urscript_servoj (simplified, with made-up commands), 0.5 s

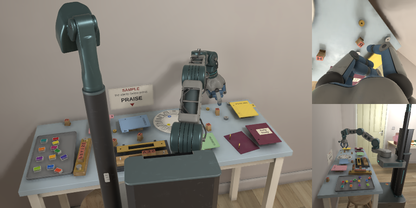R joints 39 -21 51 53 33 64 42, 672 -362 91, 6 -27 -96, -2 -96 27, 0, tips 0 23 128, 24 0 158, 0 -17 94, -25 0 158. Torso joints 503. Base. Camera -686 68 920, 85 -6 -52, -10 -99 -4
servoj([0.6743, -0.3709, 0.8879, 0.9232, 0.5786, 1.1222, 0.7346])
rq_move(255)
set_thumb([0.000, 0.023, 0.128])
set_index([0.024, 0.000, 0.158])
set_middle([0.000, -0.017, 0.094])
set_ring([-0.025, 0.000, 0.158])
set_torso([0.503])
set_base([0.000, 0.000, 0.0000])

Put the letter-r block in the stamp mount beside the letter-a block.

servoj([0.6908, -0.3932, 0.8888, 0.9514, 0.5529, 1.0926, 0.7693])
rq_move(254)
set_thumb([0.000, 0.026, 0.125])
set_middle([0.000, -0.019, 0.094])
set_base([0.000, 0.000, 0.0001])
